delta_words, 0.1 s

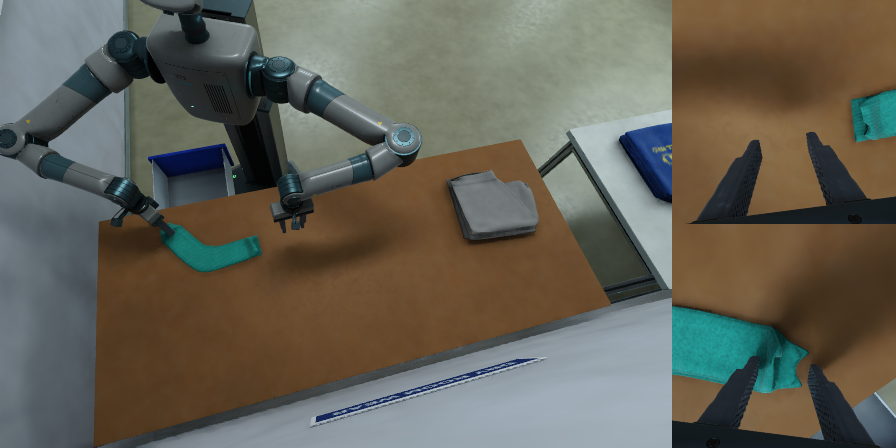R -600 1186 473, 8 99 -6, -80 10 59, 58. L -113 1091 446, -7 100 -2, -94 -7 -32, 54. Base. Camera 2034, 3 92 39, 100 -4 0

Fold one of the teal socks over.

R right 1 down 11 near 3 tipaway 1 L right 0 B500500500
